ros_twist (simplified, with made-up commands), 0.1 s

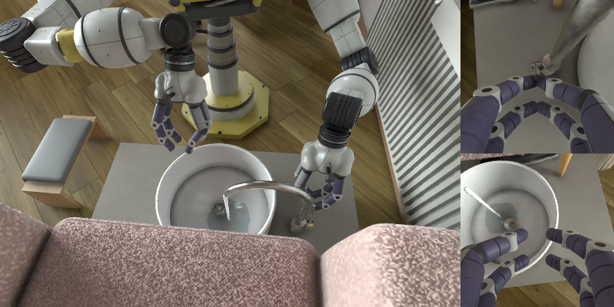R 722 -168 270, 45 -14 -88, -30 -95 0, 34, tips 29 -30 235, 29 29 235, -29 29 234, -29 -30 234. L 905 252 114, 36 -12 -92, -31 -95 0, 0, tips 29 8 233, 29 -9 233, -29 -9 233, -29 10 233. Camera 1231 -26 982, -53 1 -85, 9 99 -4

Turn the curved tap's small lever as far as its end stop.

right_twist: {linear: {x: 0.000, y: -0.001, z: 0.000}, angular: {x: 0.00, y: 0.00, z: 0.00}}
right_gripper: {position: 0.034}
right_thumb: {thumb_x: 0.000, thumb_y: 0.000, thumb_z: 0.000}
right_index: {index_x: 0.000, index_y: 0.000, index_z: 0.000}
right_middle: {middle_x: 0.000, middle_y: 0.000, middle_z: 0.000}
right_ring: {ring_x: 0.000, ring_y: 0.000, ring_z: 0.000}
left_twist: {linear: {x: 0.018, y: -0.003, z: 0.012}, angular: {x: 0.00, y: 0.00, z: 0.00}}
left_gripper: {position: 0.000}
left_thumb: {thumb_x: 0.000, thumb_y: 0.000, thumb_z: 0.000}
left_index: {index_x: 0.000, index_y: 0.000, index_z: 0.000}
left_middle: {middle_x: 0.000, middle_y: 0.000, middle_z: 0.000}
left_ring: {ring_x: 0.000, ring_y: 0.000, ring_z: 0.000}
